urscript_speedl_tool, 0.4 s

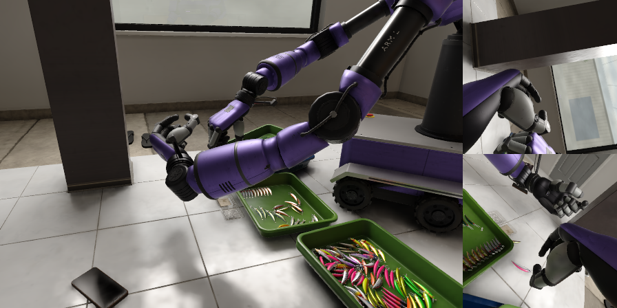R -9 519 1208, 0 100 0, -85 0 -52, 14, tips 30 53 195, 30 111 198, 10 76 130, -17 70 115, -37 68 104. L -174 316 1111, 33 -43 84, 87 -21 -45, 15, tips 30 -53 196, 30 -112 198, 11 -76 130, -17 -70 115, -37 -68 104. Camera 625, 1 39 92, 100 -2 0

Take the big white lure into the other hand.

speedl(in_tool([0.010, -0.002, 0.026, 0.00, 0.00, 0.00]), a=5) # right
rq_move(233) # right
set_thumb([0.000, 0.000, 0.000]) # right
set_index([0.000, 0.000, 0.000]) # right
set_middle([0.000, 0.000, 0.000]) # right
set_ring([0.000, 0.000, 0.000]) # right
set_little([0.000, 0.000, 0.000]) # right
speedl(in_tool([0.000, 0.000, 0.000, 0.00, 0.00, 0.00]), a=5) # left
rq_move(233) # left
set_thumb([0.000, 0.000, 0.000]) # left
set_index([0.000, 0.000, 0.000]) # left
set_middle([0.000, 0.000, 0.000]) # left
set_ring([0.000, 0.000, 0.000]) # left
set_little([0.000, 0.000, 0.000]) # left
